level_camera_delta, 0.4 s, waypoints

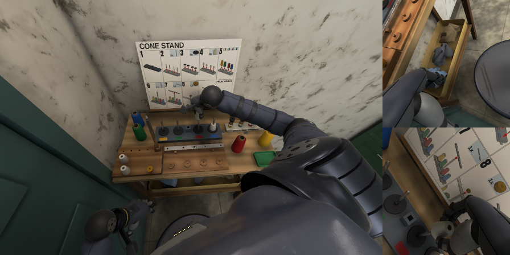R 37 513 482, 13 99 6, -41 -1 91, 24, tips 15 26 124, 24 66 125, 6 65 125, -10 43 56, -22 42 51. L -199 682 56, -14 96 -24, -58 -28 -77, 96, tips 15 12 123, 21 -106 124, 4 -106 125, -13 -107 122, -28 -104 102. Base. Head -33 52. Camera 661, 0 79 61, 100 0 0

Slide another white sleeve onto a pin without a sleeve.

R502512498500500500484t500507498i499496499m500497499r500500500l500500500 L500500500 B500500500 E501500
